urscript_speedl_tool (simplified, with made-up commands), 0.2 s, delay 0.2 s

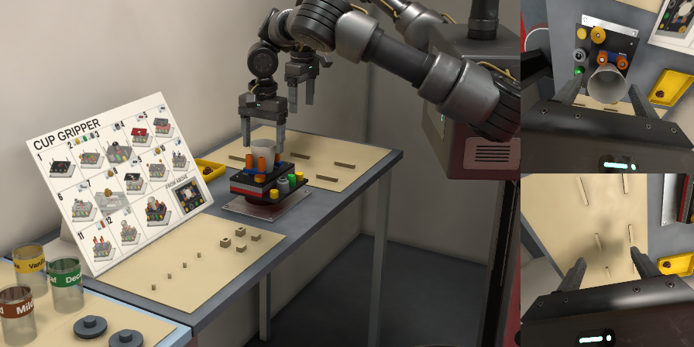R 112 558 1852, 0 100 0, -53 0 -85, 80. L 6 582 1599, 0 100 0, -85 0 52, 82. Base. Camera 728, 0 38 92, 100 0 0

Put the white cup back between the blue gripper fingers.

right: speedl(in_tool([0.000, 0.000, 0.000, 0.00, 0.00, 0.00]), a=5)
right: rq_move(69)
left: speedl(in_tool([0.065, -0.011, -0.123, 0.00, 0.00, 0.00]), a=5)
left: rq_move(64)
set_base([0.000, 0.000, 0.00])
